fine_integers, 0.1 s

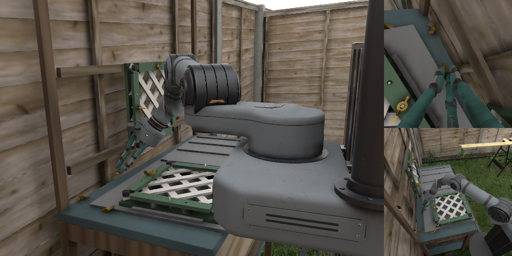R 651 -374 72, 60 22 -77, 76 16 63, 16. Base. Camera 27 612 476, 32 -92 -22, -94 -33 -1
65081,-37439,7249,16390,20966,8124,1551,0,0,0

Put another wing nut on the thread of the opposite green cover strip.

64702,-35928,7274,18404,20533,8547,893,-5,24,2
